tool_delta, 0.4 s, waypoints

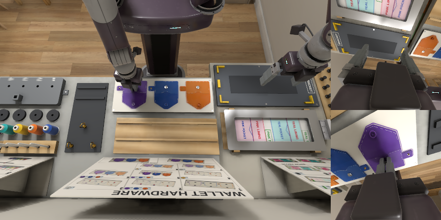R -135 650 322, 1 100 0, -98 0 18, 7. L 374 504 272, 0 100 0, -100 0 1, 94. Base. Camera 682, 0 95 32, 100 0 0

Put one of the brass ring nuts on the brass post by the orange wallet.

R500500500500500500515 L500500500 B500500500
